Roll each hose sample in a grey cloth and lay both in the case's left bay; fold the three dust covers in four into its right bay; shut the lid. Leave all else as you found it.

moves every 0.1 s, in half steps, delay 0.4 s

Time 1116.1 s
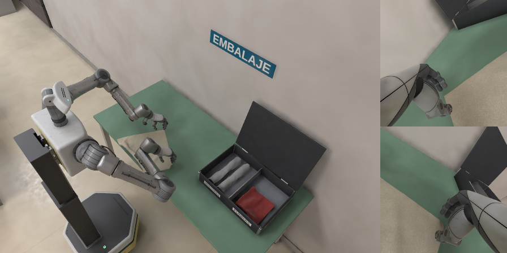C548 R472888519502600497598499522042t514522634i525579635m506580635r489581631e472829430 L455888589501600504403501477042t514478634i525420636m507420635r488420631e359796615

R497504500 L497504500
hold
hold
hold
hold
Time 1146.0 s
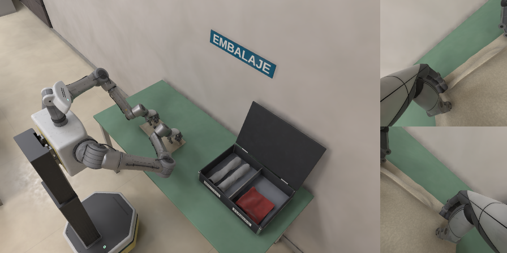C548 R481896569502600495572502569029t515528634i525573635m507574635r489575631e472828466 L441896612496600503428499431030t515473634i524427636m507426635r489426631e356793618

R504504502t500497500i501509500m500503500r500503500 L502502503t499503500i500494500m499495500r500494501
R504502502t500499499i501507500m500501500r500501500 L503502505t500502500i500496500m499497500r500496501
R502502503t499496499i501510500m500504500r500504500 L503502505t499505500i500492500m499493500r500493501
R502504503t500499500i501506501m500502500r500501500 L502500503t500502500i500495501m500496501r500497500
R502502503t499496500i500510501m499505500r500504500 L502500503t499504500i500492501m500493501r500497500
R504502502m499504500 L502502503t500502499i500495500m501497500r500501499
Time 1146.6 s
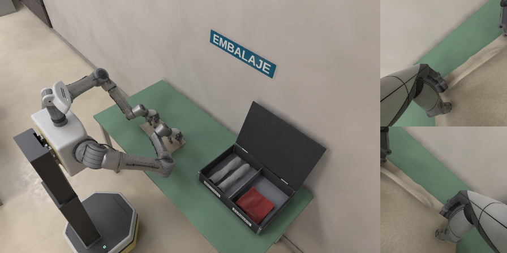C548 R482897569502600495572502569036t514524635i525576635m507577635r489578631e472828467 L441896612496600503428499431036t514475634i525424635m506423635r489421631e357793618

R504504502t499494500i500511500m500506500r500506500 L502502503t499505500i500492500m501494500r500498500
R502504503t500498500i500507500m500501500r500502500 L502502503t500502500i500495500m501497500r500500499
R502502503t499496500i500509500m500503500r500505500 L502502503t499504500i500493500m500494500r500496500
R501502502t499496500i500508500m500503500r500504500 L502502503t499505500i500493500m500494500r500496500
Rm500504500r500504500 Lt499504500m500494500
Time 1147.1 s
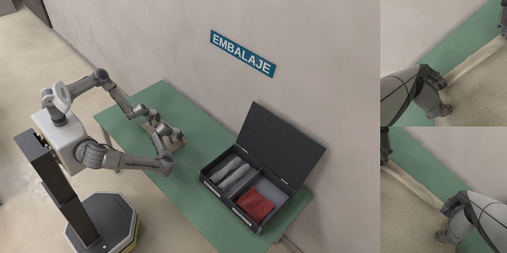C548 R483896570502600495572502569047t514520634i525584635m506583635r488582632e472827468 L442896613496600503428499431047t514480634i525417635m506416635r489417631e357793617

hold
hold
Ri501501501 Li500499500m500500501
Ri501500501 Li500500499
Ri501499501 Li500501500m500501500
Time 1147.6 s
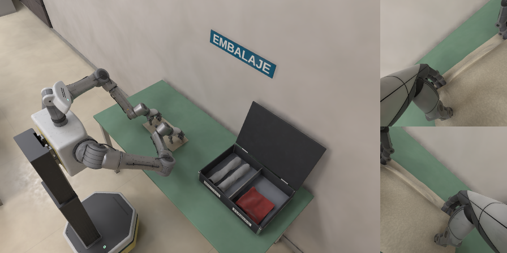C548 R484897571502600495572502569060t513514634i525593635m506588635r488588631e472827468 L443897614496600503428499431061t513486634i525409635m507409635r489412631e357793617

Ri500498500 Li500502500m500502500
R497504500i500497500 Li500503501m500502500
R497506500502500499500i500497500 L496504498502500499500i500503500m500502500
R496508498504500495500i500496500 L496508498507500495500i500503500m500502500
R495508496504500495500 L495508496507500495500i500503500m500502500
Rt500504500i500499500m500499500r500498500 Lt500496500i500502500m500501500r500502500
R499508498t500508500i500497500m500497500r500496500 L497508500t500492499i500503500m500502500r500504500
R499510498 Lt500492500i500503500m500502500r500505500
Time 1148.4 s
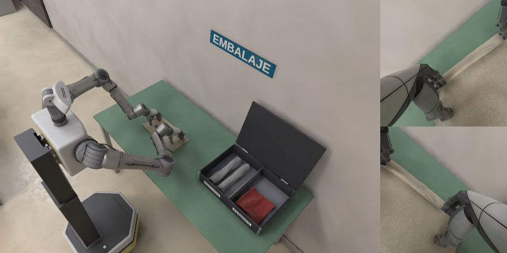C548 R484897571505600498572498569060t513514634i525591636m506588635r488588631e472828467 L444897614498600506428502431060t512487634i525411635m506411635r489412631e357794617

R499510498502500499500t500506500i500498500r500497500 Lt500494500i500502500
Rm500499500r500497500 Lt500497500i500502500m500502500r500503500
R499508498m500499500r500497500 Lt500498500r500503500
Rt500503500 Lt500499500
Lm500501500
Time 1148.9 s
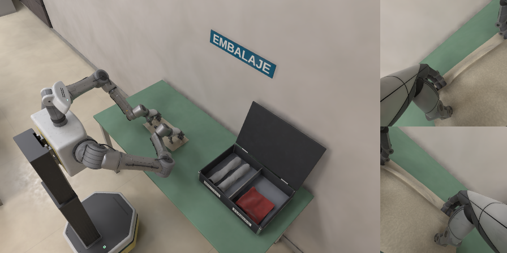C548 R484897571505600498572497569054t513517634i525587636m506586635r488585632e472829467 L443897614499600506428503431051t513481634i525414635m506413635r489416631e357795617

Rt500502500 Lr500501500
Rr500499500
L497506500t500499500
Lr500501500
Rt500502500
R499508498500500500500 L498506501498500501500
R500508500498500501500t500501500r500501500 Lt500499500i500499500r500499500
R501508502t500498500i500501500m500502500r500505500 L500506503t499503500i500498500m500498500r500495500
R501508502t500497500i500502500m500503500r500507500 L500506503t499504500r500493500
R504508502t499493500i500506500m500507500r500511500 L501506504t499507500i500494500m500493500r500489500
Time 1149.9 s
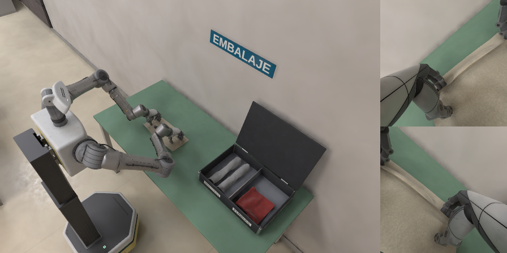C548 R484897571505600498572498569053t513517634i525587636m506585635r489581632e472829467 L443897614498600506428503431051t513482634i525415635m506415635r489420631e357795617

R504508502t500497500i500503500m500503500r500505500 L501506504t499503500i500497500m500498500r500495500
R504508502t499495500i500506500m500505500r500505500 L501506504498500501500t499506500i501494500m500494500r500495500
Rt499493500i500508500m500505500r500505500 L500506503t498509500i501491500m500492500r500495500
Rt499493500i500509500 Lt498510500i501490500m500491500
Rt499493500i501508500 Lt499509499i500491500m500492500
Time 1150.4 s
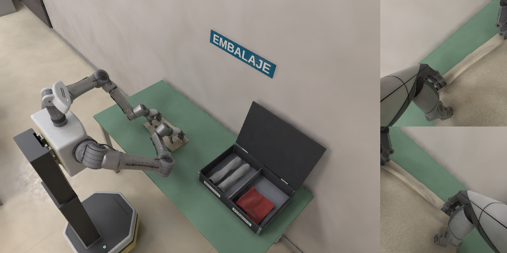C548 R485897572505600498572498569060t512513634i525589635m506589635r488590632e471829468 L444897615498600506428503431058t513486634i524412635m506411635r489411632e357795617

Rt499493499m500502500 Lt499507500i500494500
L497504500m500497501
Lt500501500i500499500m500499501r500501500
Ri500501500 Lt501488500i500506500m500503500r500504500
Rt500503500i500498500m500499500r500497500 Lt501477499i499513500m500507500
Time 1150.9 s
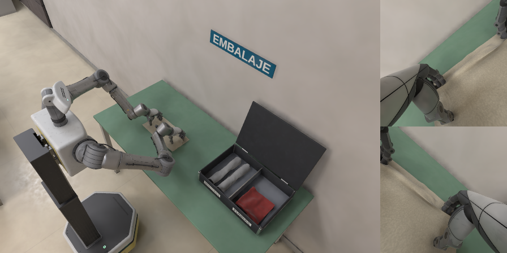C548 R485897573504600497572499569072t512508634i525597635m506594635r488596632e471828469 L444897615498600505428502431075t511494634i525403635m507403635r489405632e357795617

Rt500509501i500495500m500498500r500495500 Lt502469497i499518499m500509499
Rt501513500i499493500m500496500 Lt501476497i499515499m500510499r500504500
Rt500511500r500496500 Lt500487498i500512499m500510500r500507500
Rt500509500i500495500m500496500r500497500 Lt499497500i500508500m500509500r500510500
Rt500505500i500496500m500496500r500495500 Lt498502501r500511500
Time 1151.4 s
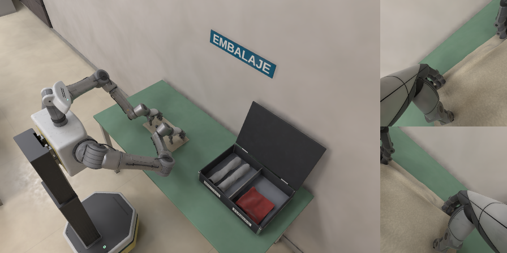C548 R485897572505600497572498569074t511506633i525598635m506594635r488594632e471829469 L445897615498600505428502431060t513484634i524409635m507406635r489408631e357795617

Rt500503500r500495500 Lt498503501m500505500r500510500
Rt500503500i500497500 Lt499503501i500503500r500508500
Rm500498500r500497500 Lt499503501r500505500
Rt500502500 Lt499503501i501501501m500501501r500503500
Lm500501501r500503500
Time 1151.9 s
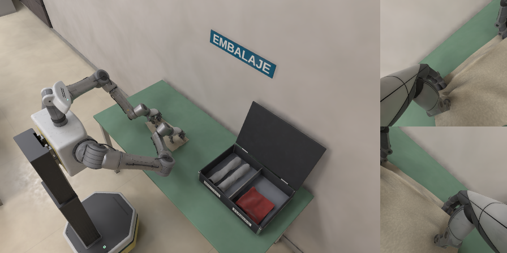C548 R485897572505600497572499569060t513514634i525591635m506589635r488588632e471828469 L445897615498600505428502431030t516468632i524423635m506420634r489420632e357795617

hold
Rt500501500r500499500 Li500501500m500502500r500503500
hold
hold
hold
hold
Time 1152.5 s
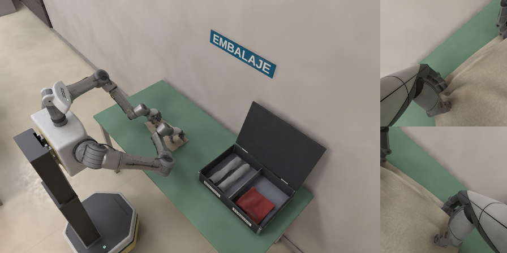C548 R485897572505600497572499569059t513514634i525590635m506587635r489584632e471828469 L445897616498600505428502431031t515472634i525425635m506424635r489429632e357795617

hold
hold
L500498500500500500500
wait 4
R499506498t500500501i500500501m500501500r500501500 L497504500t499502500i500499500m500499500r500499500
Rt499494501i500506501m500508501r500509501 L496506498t498513502i501488502m500488502r500486502
R502508499t497485501i500514501m500517501r500520500 L496506498t495527501i500474502m500476502r500470501
R503508500t497481500i500517500m500520500r500522500 Lt495532499i500467500m500470500r500466499
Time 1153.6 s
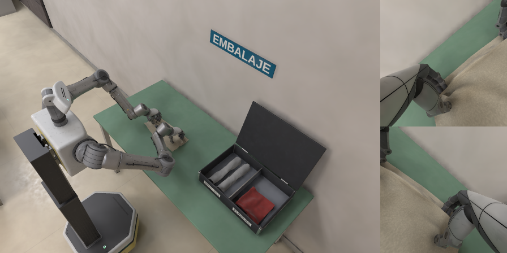C548 R485897572505600497572498569059t513514634i525590635m506587635r489583632e471828469 L445897616498600505428502431031t515472634i525426635m506424635r489430632e357795617

Rt497482499i500515499m500516499r500517499 L498508501t496528497i500472497m500474498r500475498
R500508500t498485497i500510498m500512499 Lt497521496i500480496m500480497r500487498
R500506500t498488497i500507498m500509499 L500506500t498516497i500488497m500488498
R502506499t499490497 Li500501500m500499500
Rt499494498 Li500506502m500505501
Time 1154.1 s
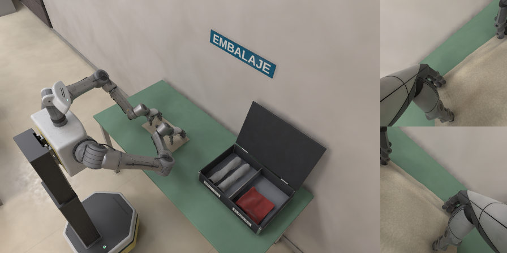C548 R486897573505600497572499569090t510499635i525606636m506605636r488606632e471828469 L445897616499600505428503431089t510500634i525395636m506396636r489395632e357795617

R502504499t500497499m501504500 Lt500499500i500507502
Rt500500499i500501500 Lt500497501
R503502500t500502500i500499500m501501500 L500500500t500495502r500501500
R501496502t500503500 Lt500484505i500507502m500504501r500505500
R501488502t500503501i500497500m500499500 Lt501474505i500512502m500507500
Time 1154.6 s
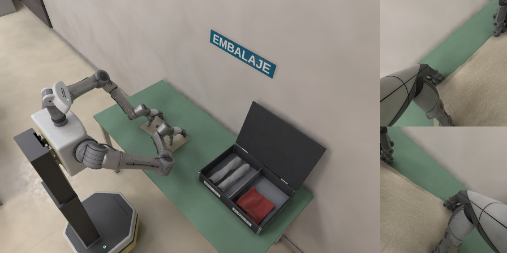C548 R486897573505600498572498569104t508487632i525612634m506612635r488609632e471829469 L445898616498600505428502431104t508515631i525390635m507390635r489391631e357796617

R500482500t500504502i500498501m499498501 L498500501500500500500t500472505i499513502m500507501r500504500
R497480500t501507502i500496501m499497501r500499500 Lt500476503m500505500r500502500
R497480500i500495501m499494501r500497500 Lt499488501i500502499r500504500
R498478501t501505500i500495500m500495500 Lt499497500i500498499m500500499
R498478501m500496500 L500508500t498503499i501496499m500499500r500503500
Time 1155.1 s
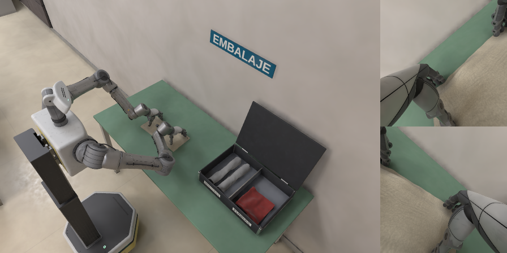C548 R487895574505600497572498569104t509491633i525610635m507612635r488609632e472828470 L445897616497600504428501431084t510500636i524402638m506397635r489395631e358795617

R498480501t500503500i500498500m501500500r500499500 L500506500t498504499i501496499r500502500
R497478500t500499500i500501500m500498500 L500498500t499505498i500496499r500502500
R497476500t500499500i500501500 L499486498t499505499i500497499m500499500
R497476500t500499500 L499468498t499509498i500493499m500496500r500492500
R497476500e507484507 L498454497t499504499i500496500m500498500r500494500e502466506
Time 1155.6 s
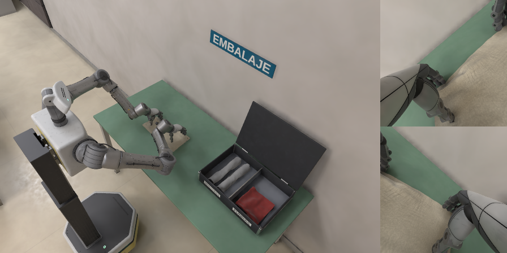C548 R486890574505600497572498569091t510498634i525604635m506606635r489606632e473825469 L445897616497600504428501431079t511495636i525401637m506398636r489400631e358794617

R496478498i500499500 L499442496
R498480497 L499438496
L500460497
R498494501 L500486497
R498498501
